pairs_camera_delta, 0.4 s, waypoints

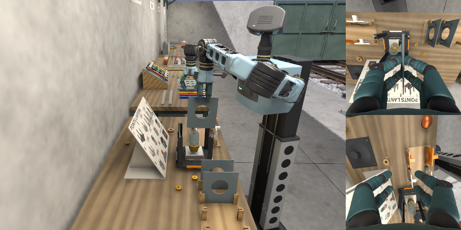R 104 -163 1366, 0 92 39, 99 6 -15, 45, tips 19 -31 131, 19 31 131, -19 31 131, -19 -31 131. L 134 -69 996, -3 92 39, -3 39 -92, 0, tips 19 6 130, 19 -6 131, -19 -6 131, -19 7 130. Base. Camera 676, 0 -92 -39

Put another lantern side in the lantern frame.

R: position x=+0 y=+0 z=+1 rotation rx=-0.1 ry=+0.0 rz=+0.0 grip=+1 thumb thumb_x=+0 thumb_y=+0 thumb_z=+0 index index_x=+0 index_y=+1 index_z=+0 middle middle_x=+0 middle_y=+1 middle_z=+0 ring ring_x=+0 ring_y=-1 ring_z=+0 | L: position x=-16 y=-42 z=+120 rotation rx=+1.0 ry=-0.6 rz=+1.2 thumb thumb_x=+0 thumb_y=-20 thumb_z=-11 index index_x=+0 index_y=+30 index_z=-20 middle middle_x=+0 middle_y=+30 middle_z=-20 ring ring_x=+0 ring_y=-27 ring_z=-18 | base forward=+0 left=+0 turn_left=+0.0
